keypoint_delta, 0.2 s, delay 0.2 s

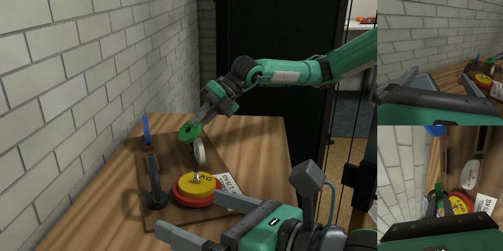R 7 379 828, -72 65 -23, 59 76 28, 16. L -3 277 322, -78 11 62, 62 22 75, 110. Base. Camera 558, -2 42 91, 100 5 0

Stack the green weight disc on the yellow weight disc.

R524542464489450467461432455 L500500500501500500501500500 B500500500
